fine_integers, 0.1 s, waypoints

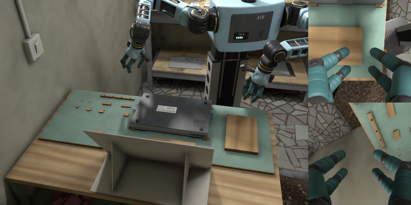R 131 -562 185, -28 -24 -93, 65 -76 0, 45, tips 18 -31 131, 19 31 131, -19 31 131, -19 -30 131. L 406 -81 152, -10 -25 -96, -94 34 1, 33, tips 18 25 131, 19 -24 131, -19 -24 131, -19 24 131. Base. Camera 1406 -590 925, -79 8 -60, 12 99 -3
13147,-56222,18514,27861,10197,-5349,4507,1849,-3070,13109,1857,3057,13120,-1857,3058,13095,-1857,-3049,13121,40553,-8122,15181,16691,-23764,2236,3278,1842,2453,13104,1857,-2445,13100,-1857,-2388,13114,-1857,2404,13108,0,0,0

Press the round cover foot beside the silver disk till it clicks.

done
